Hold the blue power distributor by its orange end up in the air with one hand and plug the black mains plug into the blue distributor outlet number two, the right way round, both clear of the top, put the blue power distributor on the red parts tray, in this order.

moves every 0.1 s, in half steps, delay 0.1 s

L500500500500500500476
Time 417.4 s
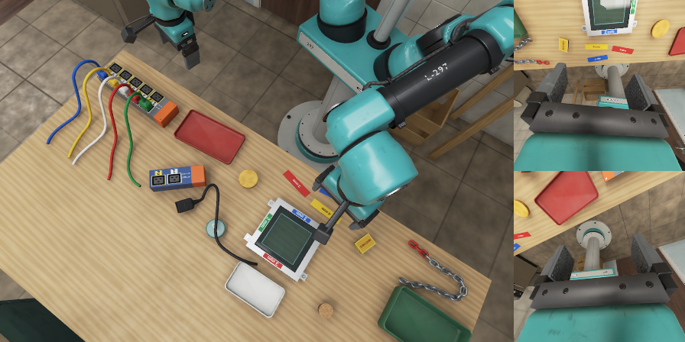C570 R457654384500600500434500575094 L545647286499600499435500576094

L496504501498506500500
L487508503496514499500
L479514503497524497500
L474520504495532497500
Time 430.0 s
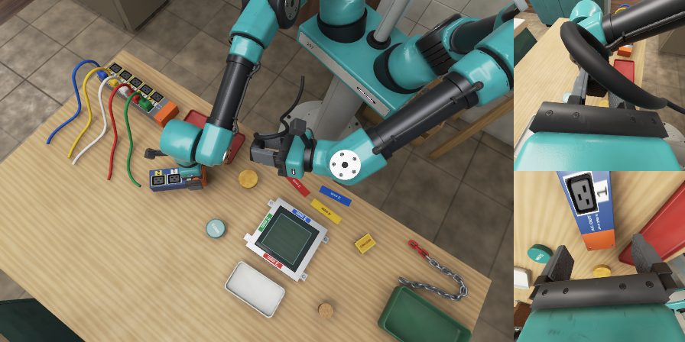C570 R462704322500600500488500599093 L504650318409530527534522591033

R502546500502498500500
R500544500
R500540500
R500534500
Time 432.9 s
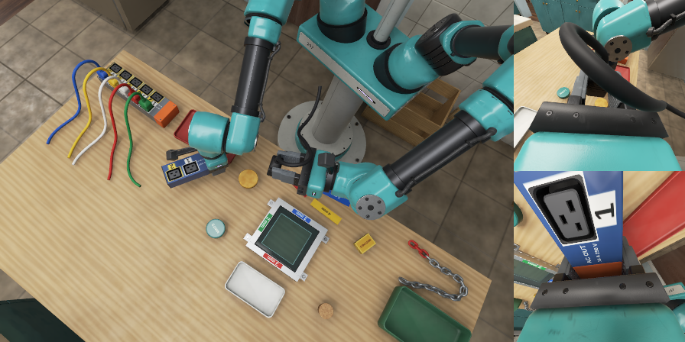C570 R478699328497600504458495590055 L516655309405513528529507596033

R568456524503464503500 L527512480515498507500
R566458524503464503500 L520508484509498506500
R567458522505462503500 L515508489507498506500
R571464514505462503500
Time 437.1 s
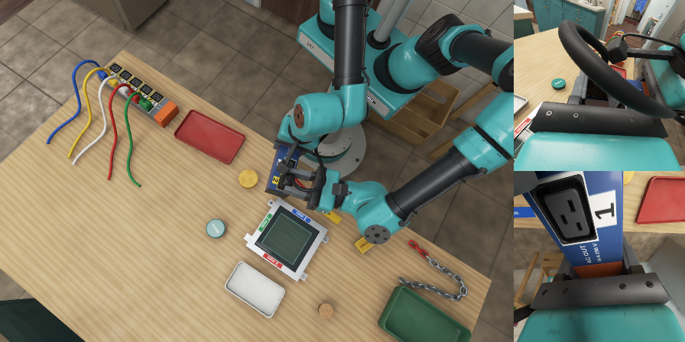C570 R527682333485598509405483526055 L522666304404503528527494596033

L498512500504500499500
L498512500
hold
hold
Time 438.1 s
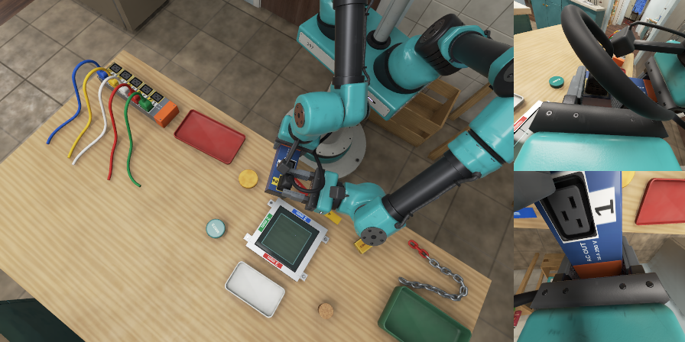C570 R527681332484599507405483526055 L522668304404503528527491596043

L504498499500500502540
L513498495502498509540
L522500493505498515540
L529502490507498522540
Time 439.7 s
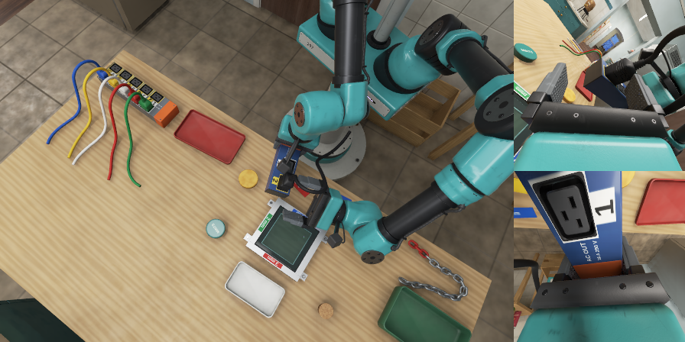C570 R527681332484599507405483526055 L526676297405484525528423558094

L500500500587516477500
L500500500568512481500
L500500500548508486500
hold
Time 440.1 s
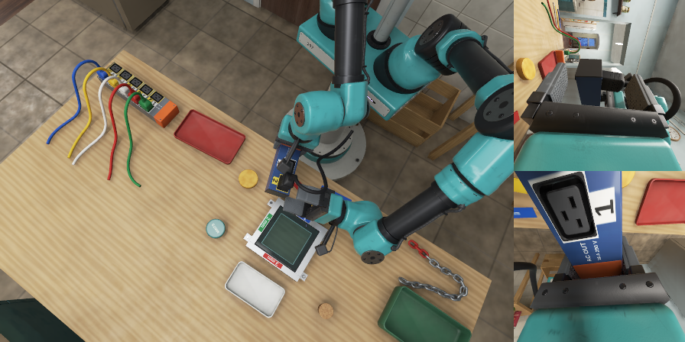C570 R527681332484599507405483526055 L526676297405485526514401492094

hold
L500500500500500500500
hold
hold
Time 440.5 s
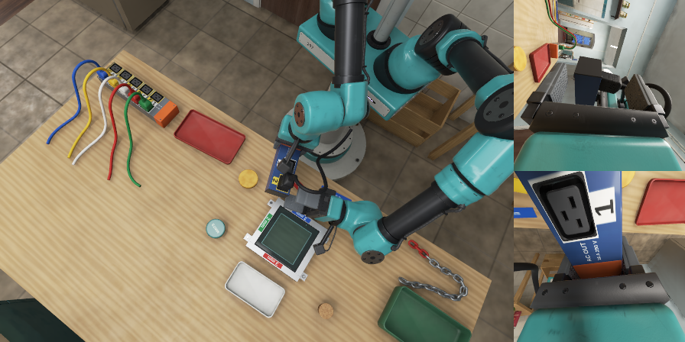C570 R527681332484599507405483526055 L526676297405485526512402487094

hold
hold
L491494504500500502500
L482490508501500504500
L475490511
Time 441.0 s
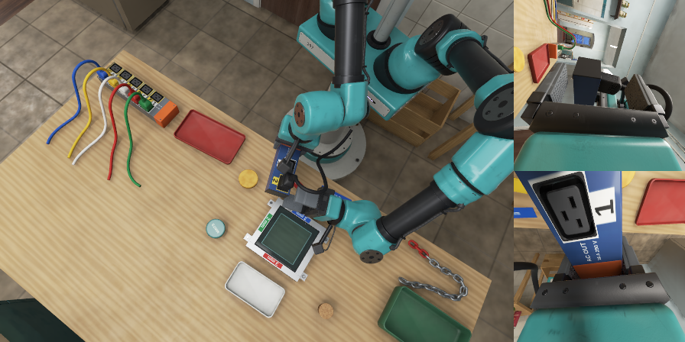C570 R527681333484599507405483526055 L524675298405483526514402487094

L473492510
L473494510
L478496507
L488496506
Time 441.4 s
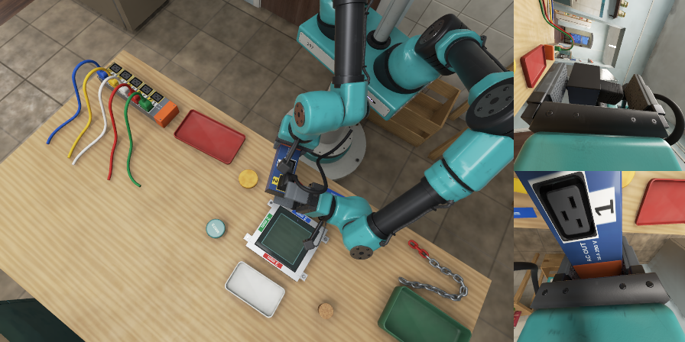C570 R527681332484599507405483526055 L519674300405483526514402487094

L495500503500500500460
L498502500500500500460
L498504498500500500460
L500506498498500500460
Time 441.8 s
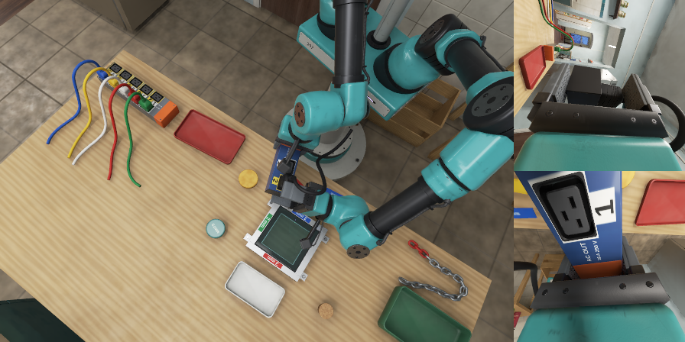C570 R527681332484598506405483525055 L517674300405483526514402486082

R500498500 L500506498498500502460
L500504498498500502460
L500502498498500502460
L500500498495500503460
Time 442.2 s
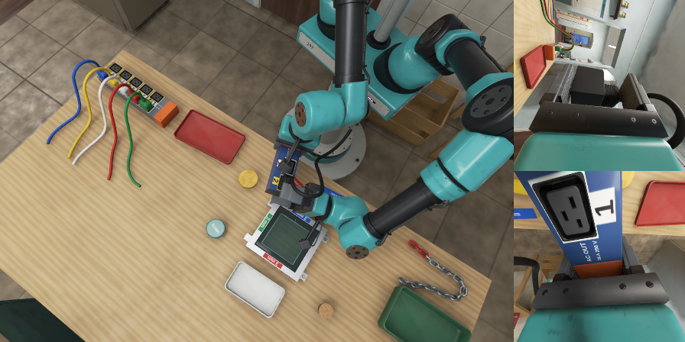C570 R527681332484598506405483525055 L517675300405483526513402485076

hold
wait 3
L500502498498500502514
hold
hold
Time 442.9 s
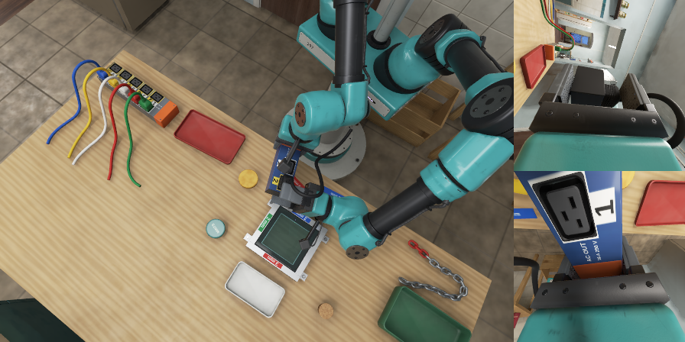C570 R527681332484599507405483526055 L517675299405483526513402485085

hold
L511500498498500502500
L530504495
L539506491
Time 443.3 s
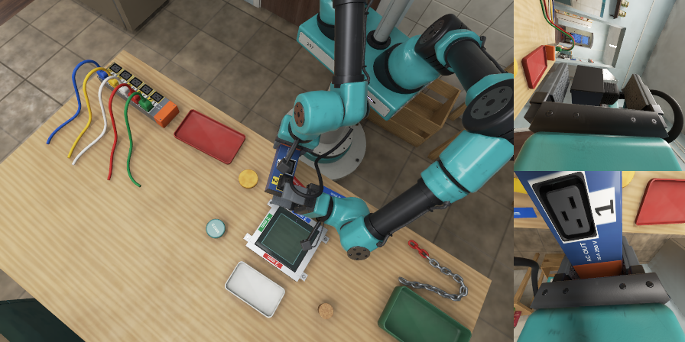C570 R527681332485599507405483526055 L520675299405483526514402487090

L537508490
L525504491
L511502496
L502500498487498503500
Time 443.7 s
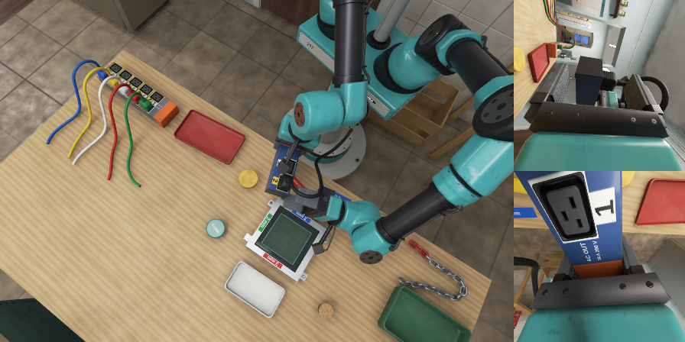C570 R527681332485599507405483526055 L526676297405483526514402487090

L500500500467492509500
L500500500443488516500
L500500500421486523500
L500500500410484526500
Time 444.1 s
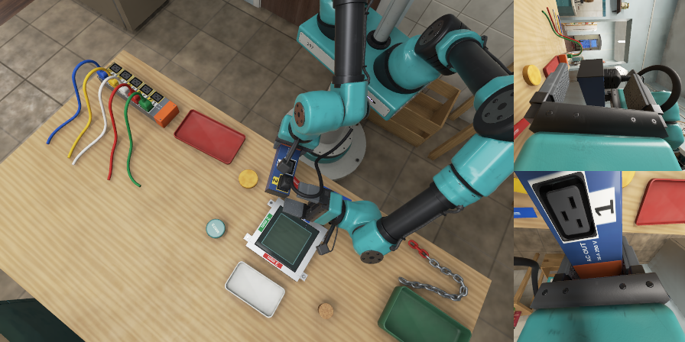C570 R527681332485599507405483526055 L526676297405483526523405520090

L500500500408482526500
L500500500406480526466
L500498500406480526500
L500498500417484524500
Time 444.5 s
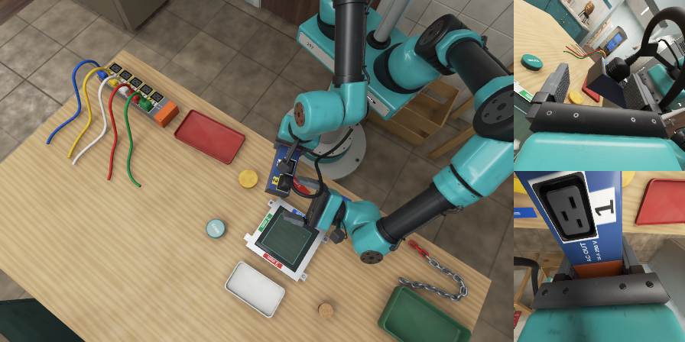C570 R527681332485599507405483526055 L526676297405483525531448579083

L500500500432488519500
L505490507456492512500
L510472519480496506500
L504460528
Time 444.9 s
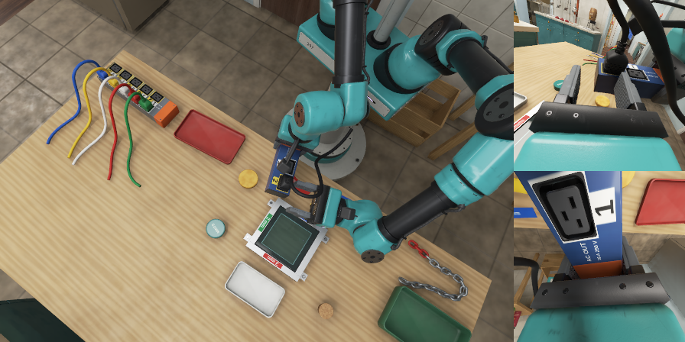C570 R527681332485599507405483526055 L527673299405482526528492596056

L489460530
L474470525
L460478522
L459486519504500501460
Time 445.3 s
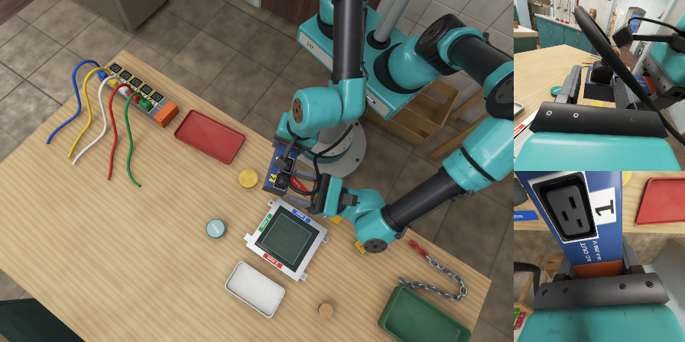C570 R525680333485599504406485532055 L524668303405484526528493596054

L469490518504500501460
L476492513503498503460
L480492508503498505460
hold
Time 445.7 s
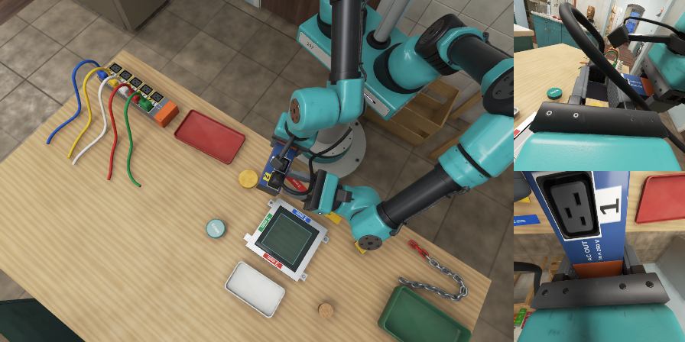C570 R525680332485599505407485533057 L523667305405484528529492595028

L482494500503496503500
R511502498502486500490
R512502501502484500490
R512500503502484502490
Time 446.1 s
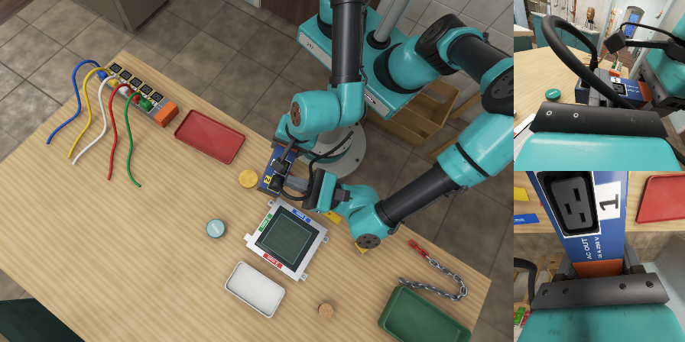C570 R525681332486599507407484532057 L522667305405484527529491595000

hold
L488494497
L488492497
L488488497
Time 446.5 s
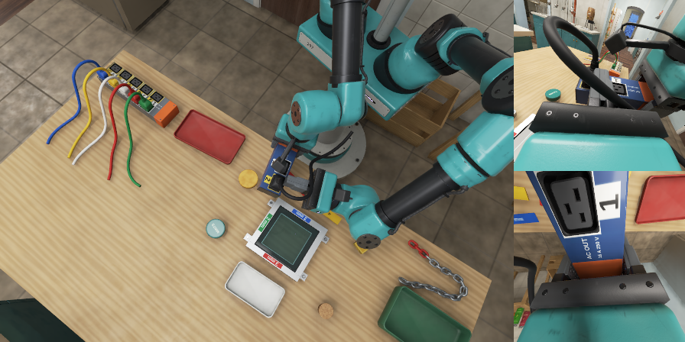C570 R525680332485599506406484531057 L522667305405484527529491595000

L488488497
L488488497
hold
hold
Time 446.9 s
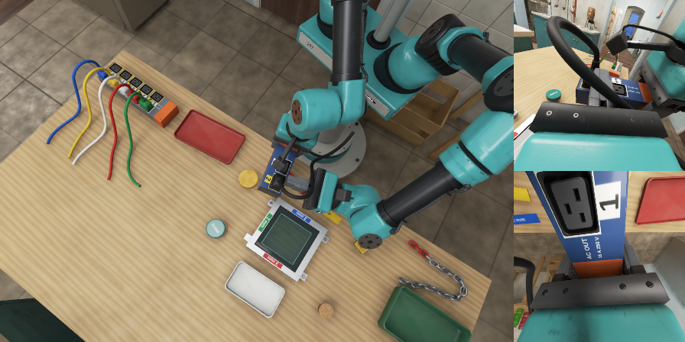C570 R525680332485599505406484531057 L522665305405484527528491595000

hold
R510506502 L505496495
L523500491501498504540
L529502488502498502540
R504502501 L529504490500498502540
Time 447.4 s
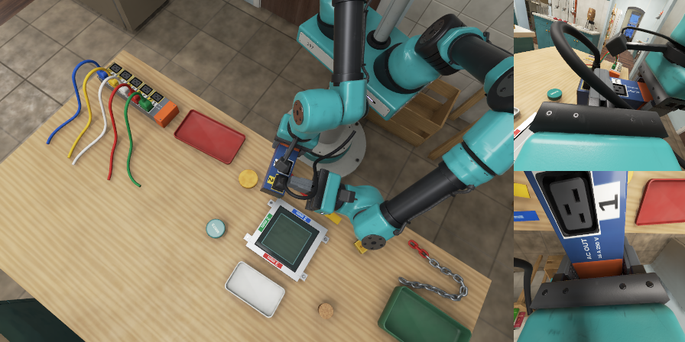C570 R526680332485599506405484527056 L524665304405483526528491596002

L520504494500500502540
L509502496502500500540
L500500498
L500500500500500500500
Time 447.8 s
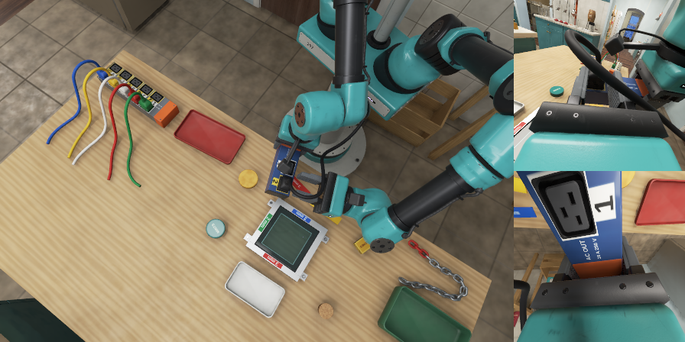C570 R527681332484598507405483525055 L528666302405483526528491596038

hold
hold
hold
hold
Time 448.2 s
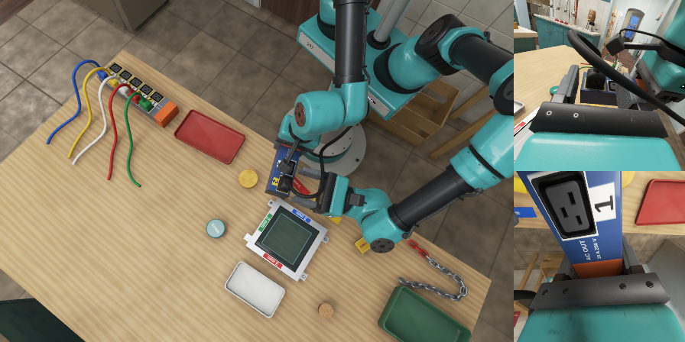C570 R527681332484599507405483525055 L528666302405483526528491596060

L498500502500500500490
L483502504
L468504507
L463504508502500498500
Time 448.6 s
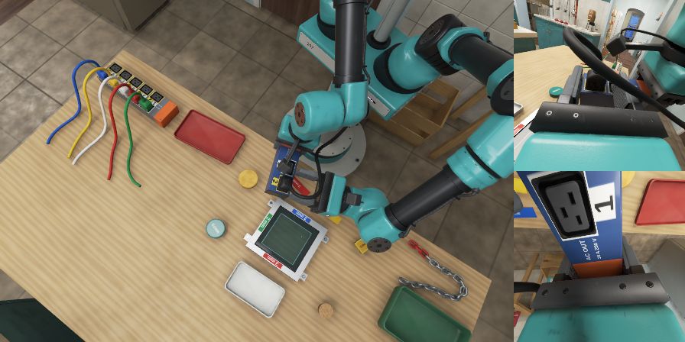C570 R527681332484599507405483525055 L526666303405483526528491596050

R500498500498500500500 L468504507
L480502506
hold
hold
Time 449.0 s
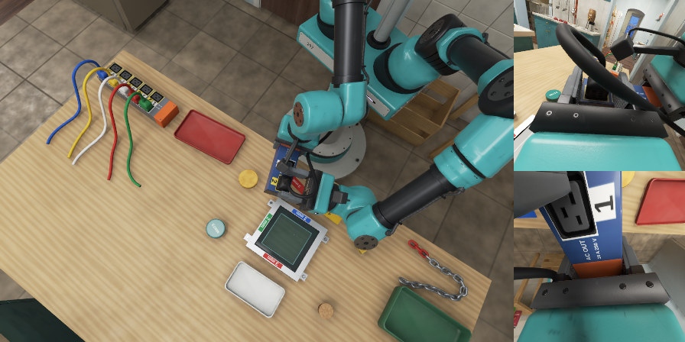C570 R527681333485599507405484526055 L520667304405483526528490595050

L500500500500500500460
L498500500500500500460
L498500500500500500460
L500500500500500500464
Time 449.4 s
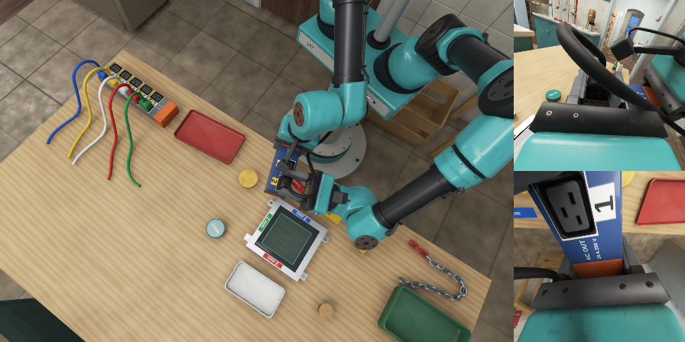C570 R527681333485599507405484526055 L520667304405483526528490595034

hold
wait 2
L500496500
L500492500
L500492500
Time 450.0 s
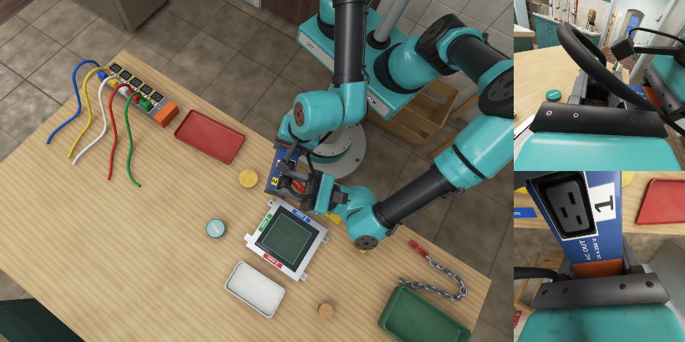C570 R527681332485599507405484526055 L520667304405483526528490596033

L500492500
hold
L500494500
hold
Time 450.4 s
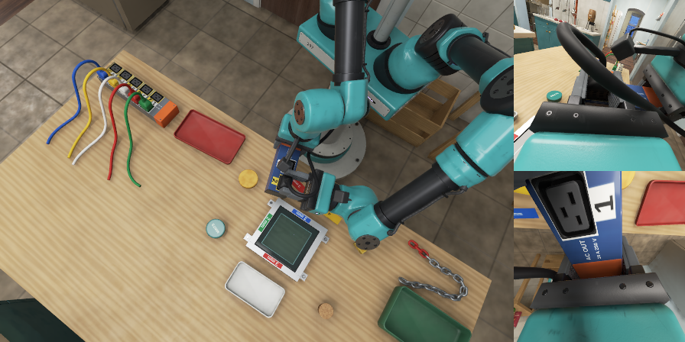C570 R527680332485599505405484526055 L520666304405483526528491596033

hold
L498504500
L498510502502500498517
R500502500
L500504502500500500500
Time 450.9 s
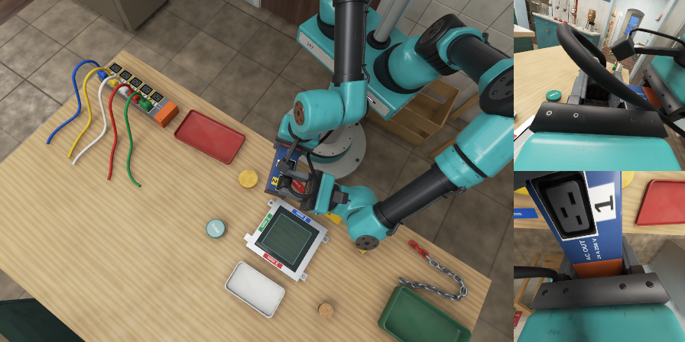C570 R527681333485599507405484526055 L520667304405483526528490595043

hold
L502502498500500500520
L522504493
L546508486
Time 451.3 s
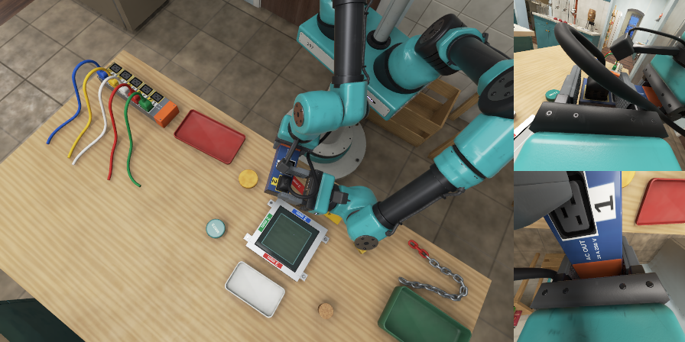C570 R527681332485599507405484526055 L521667304405483526528490595059

L567510474
R498498502 L578512465
R484504507498492500500 L574508453
R466512515498480498500 L563504449
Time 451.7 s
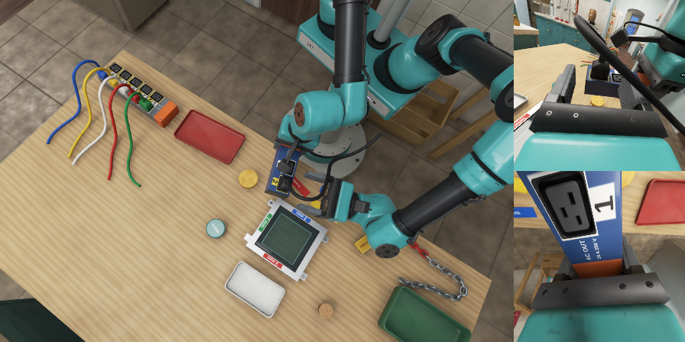C570 R527681333485599507405483525055 L534669299405483526528490595070

R449518523497472495500 L547502455
R438520529497466495500 L530500468
R434520530497464495500 L514498485
R434522530497464495500 L503500495
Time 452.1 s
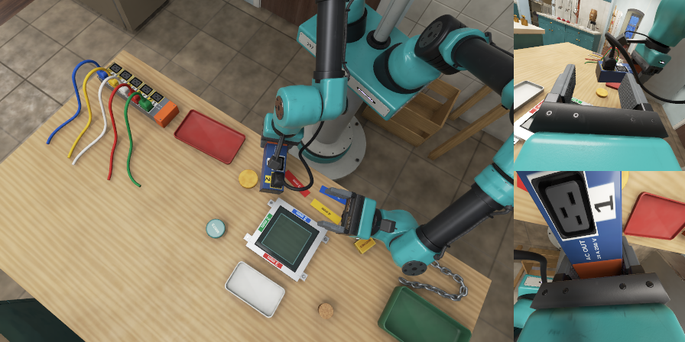C570 R514686338487599503401487501055 L545670289405483526528490595070

R433522532497464493500
R436520530499464494500
R433522532499464496500
R433524532497464495500
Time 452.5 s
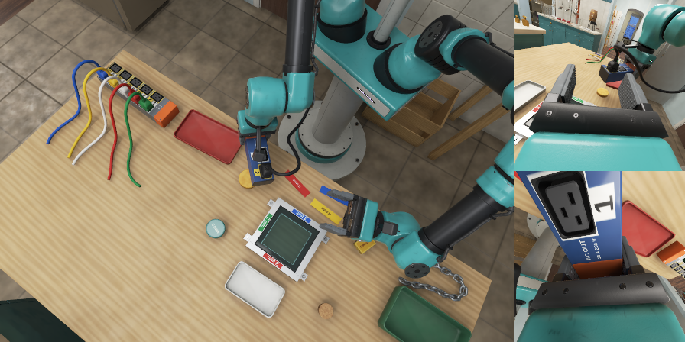C570 R500691345491600500404492473055 L546670289405483526528490595070

R433522532497464493500
R433522532497462493500
R436522530497464493500
R436522530497464493500
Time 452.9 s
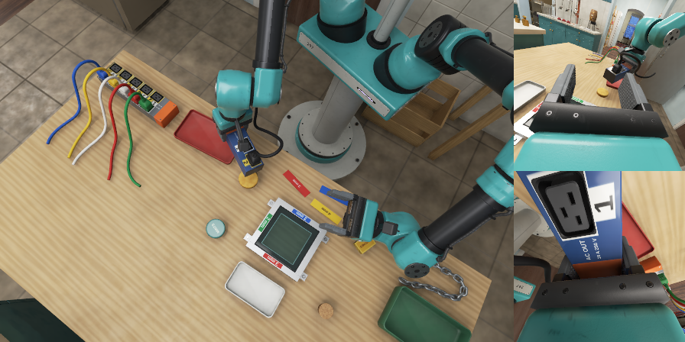C570 R487696351496600497414495450055 L545670289405483526528490595070

R435524532499464494500
R433524534499462494500
R436522530497464493500
R440520529497466493500
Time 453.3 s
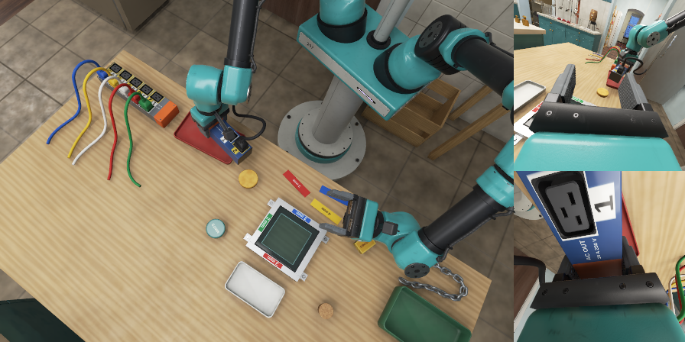C570 R472702358501600496431498428055 L545670289405483526528490595070

R451520524499472496500
R463522518499480496500
R475526513498486498500
R484532509498490498500
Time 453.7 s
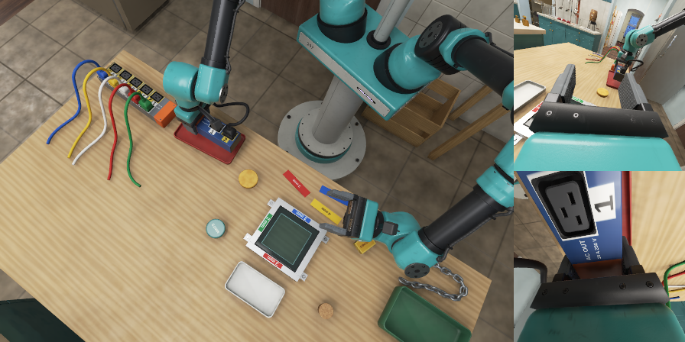C570 R460708363506600496449500414055 L545670289405483526528490595070

R490534506500494498500
R493536503500496498500
R498534500
R500530500
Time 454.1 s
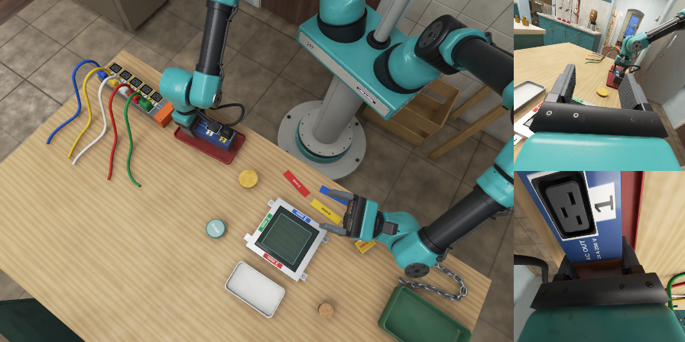C570 R458716364506600497453500412055 L545670289405483526528490595070

R502516500
hold
hold
R500502500500500500513
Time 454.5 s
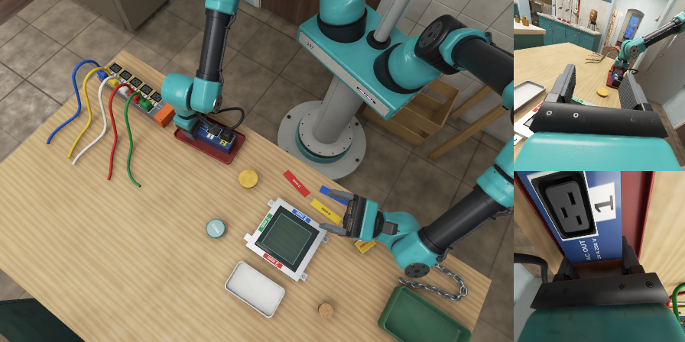C570 R458719364507600497453500412055 L545670289405483526528490595070

hold
hold
hold
hold
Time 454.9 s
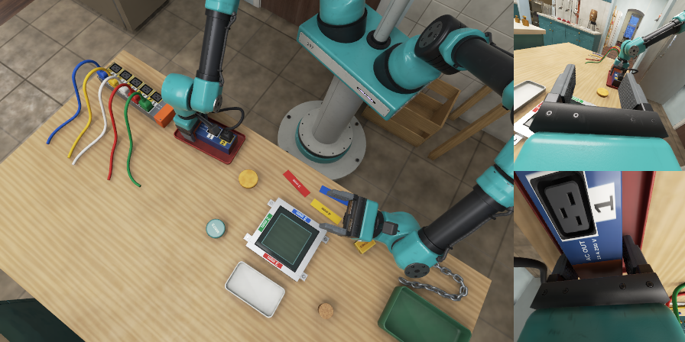C570 R458719364507600497453500412068 L545670289405483526528490595070

hold
R498474502
R495448503
R495430503
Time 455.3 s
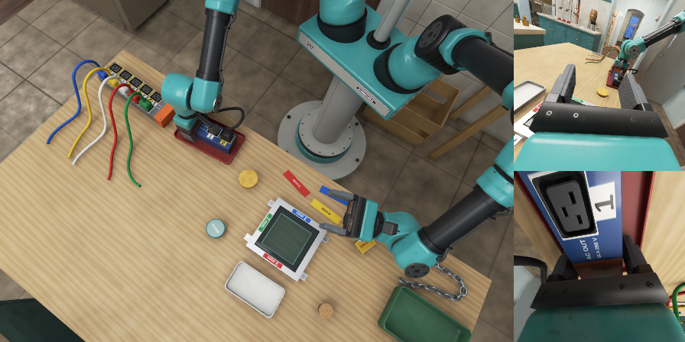C570 R458718365507600497453500412068 L545670289405483526528490595070

R498424502
R500416500
R500416502
R498430502
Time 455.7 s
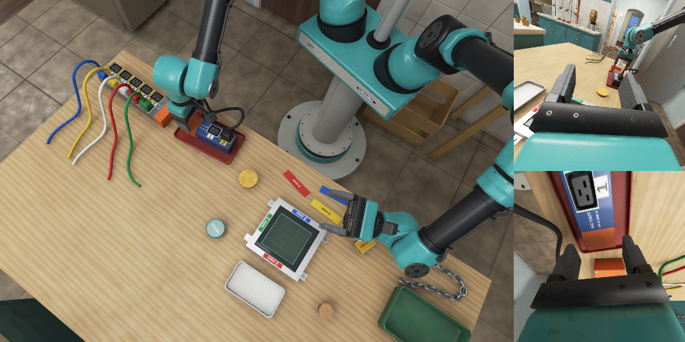C570 R457701365507600496453500412068 L545670289405483526528490595070

R500450500
R500476500
hold
R500500500
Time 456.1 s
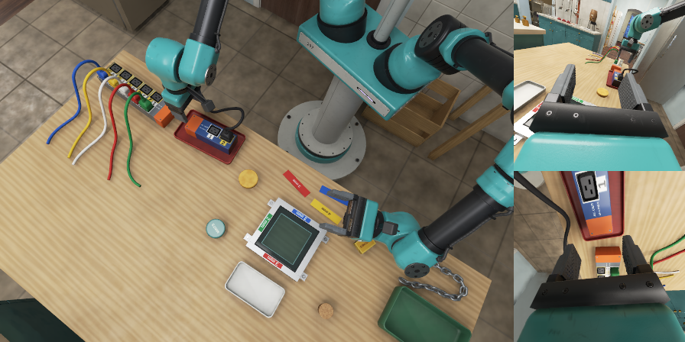C570 R457689365507600496453500412068 L545670289405483526528490595070

hold
hold
hold
hold
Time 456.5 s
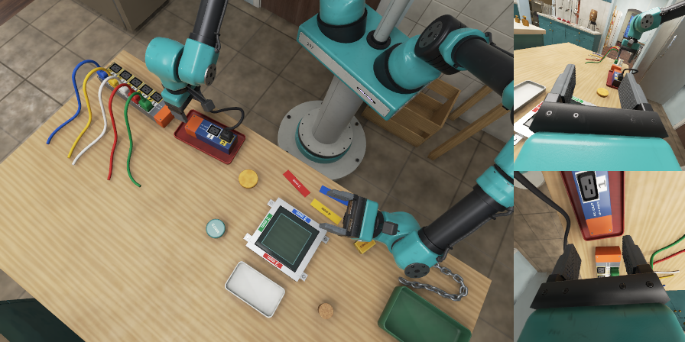C570 R457689365507600497453500412068 L545670289405483526528490595070

hold
hold
hold
